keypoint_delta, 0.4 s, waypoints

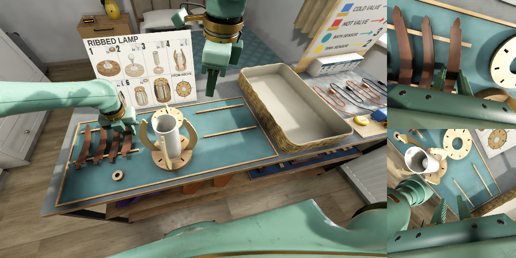R 45 243 301, -4 100 2, 20 -1 98, 26. L -257 484 322, 0 100 3, 98 0 21, 25. Base. Camera 524, 0 82 58, 100 0 0

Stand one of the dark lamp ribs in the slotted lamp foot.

R404495478482497503482498503 L502456442487472600504471615
